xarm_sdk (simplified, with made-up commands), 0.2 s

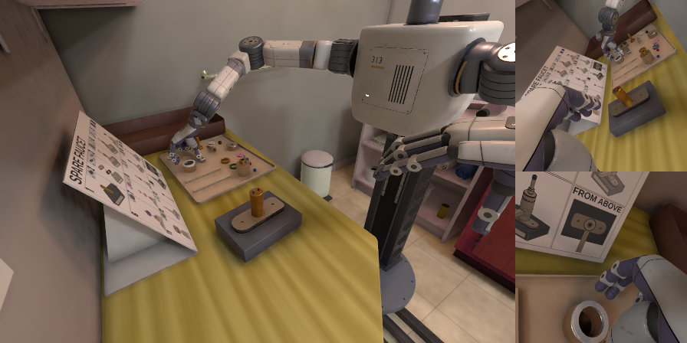R 640 -390 898, 0 0 -100, 86 -50 0, 68, tips 15 4 126, 24 87 125, 6 86 125, -10 40 66, -21 39 60. L 480 310 1118, 8 -30 -95, -24 92 -31, 96, tips 15 12 123, 21 -106 124, 4 -106 125, -13 -107 122, -28 -104 102. Base. Camera 781 407 1314, -40 -74 -54, -86 51 -6
right.set_servo_cartesian([639.7, -389.6, 898.3, -180.0, 0.2, 59.8])
right.set_gripper_position(600)
right.move_thumb(15.1, 3.8, 125.7)
right.move_index(23.7, 87.0, 125.4)
right.move_middle(6.2, 86.2, 125.2)
right.move_ring(-9.8, 40.4, 66.2)
right.move_little(-21.4, 39.3, 59.6)
left.set_servo_cartesian([480.0, 309.6, 1117.5, -161.8, 0.1, -165.1])
left.set_gripper_position(850)
left.move_thumb(15.1, 12.0, 123.1)
left.move_index(21.1, -105.7, 124.2)
left.move_middle(4.0, -106.2, 125.3)
left.move_ring(-12.5, -106.9, 121.6)
left.move_little(-28.1, -104.4, 102.2)
base.move(0.0, 0.0, 0.0)

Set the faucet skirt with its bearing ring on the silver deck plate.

right.set_servo_cartesian([639.4, -390.2, 887.1, -180.0, 0.2, 59.8])
right.set_gripper_position(552)
right.move_thumb(15.1, 8.1, 124.3)
right.move_index(23.8, 83.5, 124.9)
right.move_middle(6.2, 82.8, 125.1)
right.move_ring(-9.8, 40.3, 65.6)
right.move_little(-20.8, 39.1, 59.3)
